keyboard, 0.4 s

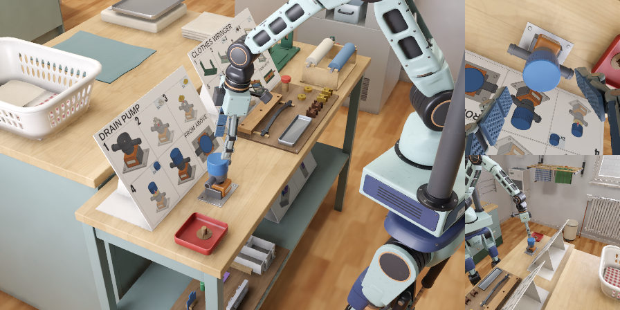R -27 867 1215, -20 98 4, 21 9 -97, 85. Camera 1051, 0 60 80, 100 0 0

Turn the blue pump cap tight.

> d24 r16 s6 i5 q11 j8
